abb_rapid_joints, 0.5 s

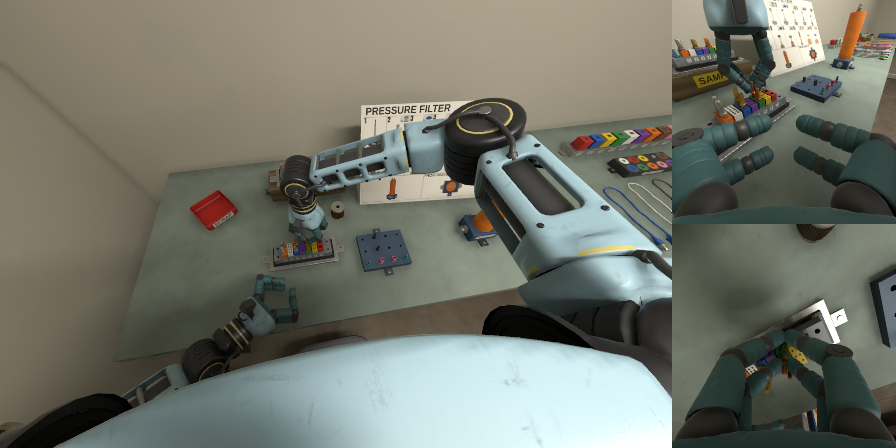R joints 89 12 -111 89 -91 68 17, 435 2 74, 0 0 -100, -50 -86 0, 0, tips 19 -6 131, 19 7 130, -19 9 131, -19 -9 131. L joints -29 55 -39 125 -137 -11 -115, 299 63 75, 61 -76 -22, -78 -63 0, 20, tips 19 18 109, 19 -18 109, -19 -18 109, -19 18 109. Torso joints 797. Base. Head -11 58. Camera 119 -12 623, 52 -10 -85, -19 -98 0
T_ROB_R: MoveAbsJ [88.5,12.1,-111.4,88.6,-90.9,68.2,17.2], vmax, fine, tool0;
T_ROB_R: g_MoveTo 0.0;
T_ROB_R: Set_thumb [18.6,-5.7,130.5];
T_ROB_R: Set_index [18.6,7.4,130.2];
T_ROB_R: Set_middle [-18.6,9.2,131.2];
T_ROB_R: Set_ring [-18.6,-8.8,130.9];
T_ROB_L: MoveAbsJ [-28.7,55.3,-39.1,125.5,-137.0,-11.4,-115.4], vmax, fine, tool0;
T_ROB_L: g_MoveTo 19.8;
T_ROB_L: Set_thumb [18.6,17.9,109.2];
T_ROB_L: Set_index [18.6,-18.1,109.1];
T_ROB_L: Set_middle [-18.6,-17.9,108.6];
T_ROB_L: Set_ring [-18.6,17.5,108.6];
Set_torso [797.5];
Set_base [0.0,0.0,0.0];
Set_head [-10.9,58.2];

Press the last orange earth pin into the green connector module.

T_ROB_R: MoveAbsJ [86.8,11.3,-112.4,86.9,-92.0,67.0,16.8], vmax, fine, tool0;
T_ROB_R: Set_thumb [18.6,-3.3,130.1];
T_ROB_R: Set_index [18.6,4.1,128.6];
T_ROB_R: Set_middle [-18.6,3.4,128.6];
T_ROB_R: Set_ring [-18.6,-3.4,128.7];
T_ROB_L: MoveAbsJ [-28.6,55.4,-39.2,125.4,-137.0,-11.3,-115.3], vmax, fine, tool0;
T_ROB_L: g_MoveTo 19.7;
T_ROB_L: Set_thumb [18.6,17.9,109.3];
T_ROB_L: Set_index [18.6,-18.5,109.2];
T_ROB_L: Set_middle [-18.6,-18.1,108.7];
T_ROB_L: Set_ring [-18.6,17.5,108.1];
Set_base [-0.2,-0.2,0.0];
